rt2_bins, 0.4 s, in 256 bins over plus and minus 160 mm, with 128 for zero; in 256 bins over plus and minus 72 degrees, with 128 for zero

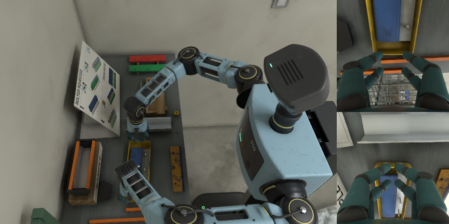R 496 -241 73, 0 0 -100, -100 1 0, 6, tips 19 -11 131, 19 11 131, -19 11 131, -19 -11 131. L 508 37 76, -1 0 -100, -100 5 1, 37, tips 19 26 131, 19 -27 131, -19 -27 131, -19 26 131. Base. Camera 399 420 1125, -3 -61 -80, -100 4 1

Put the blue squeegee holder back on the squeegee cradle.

0 128 127 127 128 128 128 239 128 128 128 128 128 128 128 128 128 128 128 128 128 128 128 128 128 128 172 128 128 128 128 128 128 128 128 128 128 128 128 128 128 128
